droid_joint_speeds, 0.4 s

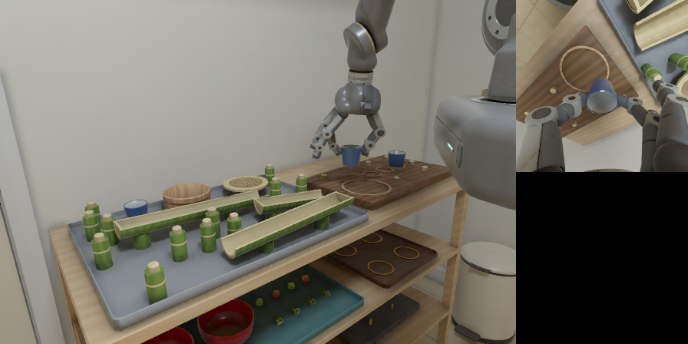R joints 60 27 2 123 -12 21 -72, 313 -425 141, 9 -18 -98, 97 25 4, 47, tips 0 -36 176, 30 95 176, 0 34 178, -30 97 176. Torso joints 844. Base. Camera 240 514 355, 33 -90 -29, -94 -33 -4

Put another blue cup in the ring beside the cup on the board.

[0.46, 0.25, 0.09, -0.47, 0.01, 0.26, -0.39, 0.79, 0.000, 0.000, 0.000, 0.000, 0.000, 0.000, 0.000, 0.000, 0.000, 0.000, 0.000, 0.000, 0.000, 0.000, 0.000, 0.000]
